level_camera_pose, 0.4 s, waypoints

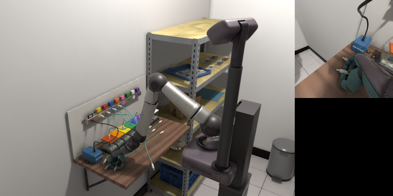R -180 997 1221, -13 88 -45, -96 0 26, 3, tips 18 33 107, 18 58 108, 6 43 74, -10 40 66, -21 39 60. Base. Camera 1854, 0 41 91, 100 0 0
R455749555487588455404500526003t500500500i500500500m500500500r500500500l500500500 B500500500

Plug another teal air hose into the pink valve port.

R455750555489589455403500526001t500514492i503485491m500500497r500500497l501500497 B500501500
